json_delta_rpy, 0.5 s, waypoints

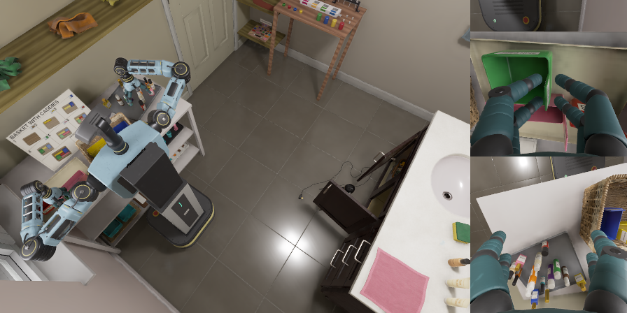R 371 -326 1033, -6 1 -100, 20 98 0, 112, tips 19 -66 131, 19 66 131, -19 66 131, -19 -66 131. L 328 353 880, 0 -10 -99, 1 99 -10, 16, tips 19 16 131, 19 -17 131, -19 -16 131, -19 16 131. Base. Camera -699 122 2210, 28 -34 -90, -81 -59 -3

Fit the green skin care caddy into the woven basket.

{"right": {"position": {"x": 0.0, "y": 0.2, "z": 0.1}, "thumb": {"thumb_x": 0.0, "thumb_y": 0.1, "thumb_z": 0.0}, "index": {"index_x": 0.0, "index_y": -0.1, "index_z": 0.0}, "middle": {"middle_x": 0.0, "middle_y": -0.1, "middle_z": 0.0}, "ring": {"ring_x": 0.0, "ring_y": 0.1, "ring_z": 0.0}}, "left": {"position": {"x": 0.1, "y": 0.0, "z": -24.6}, "rotation": {"roll": 0.0, "pitch": -0.2, "yaw": -0.2}, "grip": 0.00, "thumb": {"thumb_x": 0.0, "thumb_y": -9.3, "thumb_z": 0.8}, "index": {"index_x": 0.0, "index_y": 10.4, "index_z": 0.1}, "middle": {"middle_x": 0.0, "middle_y": 8.2, "middle_z": 0.7}, "ring": {"ring_x": 0.0, "ring_y": -8.6, "ring_z": 0.0}}}
